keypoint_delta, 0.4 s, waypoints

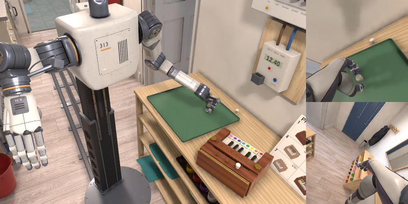R -281 479 439, 0 100 0, 37 0 -93, 96, tips 15 -12 123, 21 106 124, 4 106 125, -13 107 122, -28 104 102. L 366 1029 1248, 1 100 2, -68 3 -73, 34, tips 15 -22 124, 24 -72 125, 6 -72 125, -10 -40 66, -22 -40 59. Base. Camera 1056, 0 61 79, 100 0 0

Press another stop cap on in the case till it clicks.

R500500500t500500500 L500500500509500510491500490t500492500i500507500m500506500r500500500l500500500 B500500500
